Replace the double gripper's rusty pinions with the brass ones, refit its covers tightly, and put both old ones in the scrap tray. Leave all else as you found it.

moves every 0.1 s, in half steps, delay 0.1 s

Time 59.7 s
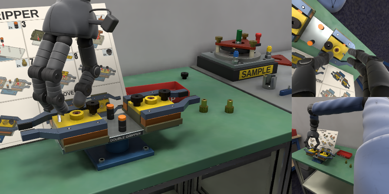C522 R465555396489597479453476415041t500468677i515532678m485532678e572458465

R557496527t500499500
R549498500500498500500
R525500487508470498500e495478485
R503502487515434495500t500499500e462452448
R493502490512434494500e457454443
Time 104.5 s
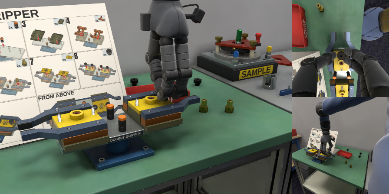C522 R510558416500600500537500407018t500478676i515519678m485519678e599436467

Rt500499500i500494500m500495500
Rt500504498i500496498m500496498
R499500498500496500500t500514494i500490495m500490495
R499500498500480500500t500523490i500484492m500484493e504498498
R499498498500460500500t500524489i500482492m500483492
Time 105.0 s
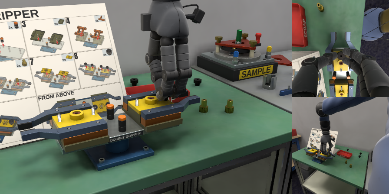C522 R510558416500600500543500410012t500481675i515515677m485516677e599436467

R498496496500438500500t500522490m500483493
R498496496500422500500m500482493e499484489
R500496496500416500500
R500496496500422500500e500484487
R500496496500452500500
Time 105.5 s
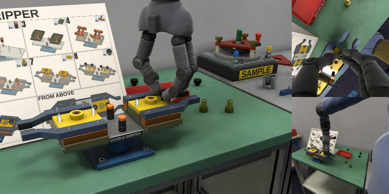C522 R509558416500600500590500457011t500482675i515514677m485516677e599431464

R500496496500484500500
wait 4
Rt500511496i500492497m500491497
Rt500501500i500499500m500499500
Rt500498500i500501500m500501500
Rt500498500i500502500m500503500
Rt500497499i500503499m500504499
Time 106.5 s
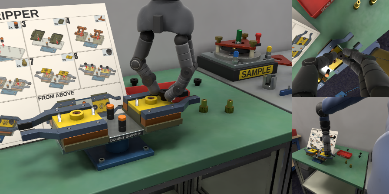C522 R509558416500600500593500464015t500479676i515516678m485518678e599430463

Rt500492500i500511500m500509500
Rt500487500i500517500m500513500
Rt500491501
Ri500507500m500506500
hold
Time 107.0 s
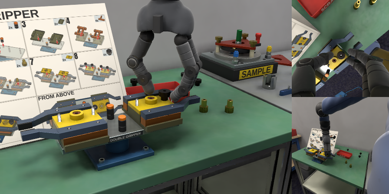C522 R509558416500600500593500464042t500467676i515533678m485531678e599430463

R499496498496520493500
R500494500489556479500
R499492503482582473500e487544527
R499490503479590477500e510556546
R504488503484592486500e537562560
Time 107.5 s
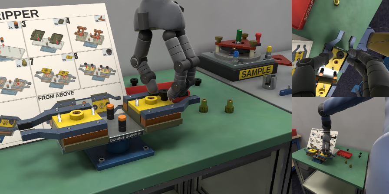C522 R509556416512598484561480423041t500467677i515532678m485531678e598438469

R507490501493592495500e553558560
R508492498497590499500e560552555
R503492496500590500500e556548548
R501498497500588500500e550544540
R501498497501588502500
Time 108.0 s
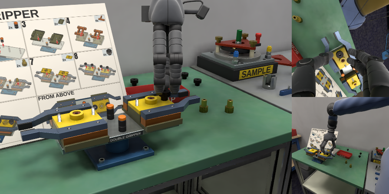C522 R510555416496597476482476405041t500467677i515532678m485531678e612451481

R509498491501572502500
R521496480498536501500e528512515
R523496461498508501500e511500503
R513498437e483498493
R495500437e468500490
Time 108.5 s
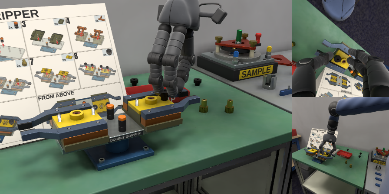C522 R514555409488597479452476416041t500467677i515532678m485531678e615453484

R480502470
R478502505
R491502527
R497500533t500499500
R483498533
